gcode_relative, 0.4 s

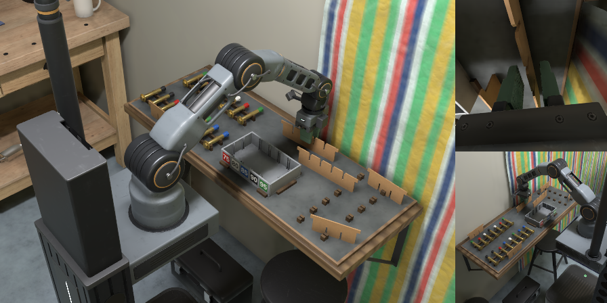R 616 -14 64, 0 1 -100, 99 12 0, 26. Base. Camera -513 -939 1216, 50 58 -65, 76 -65 1

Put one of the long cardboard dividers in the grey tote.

G91 G1 X-0.6 Y0.5 Z-0.1 A0.0 B0.0 C0.0 S1.1
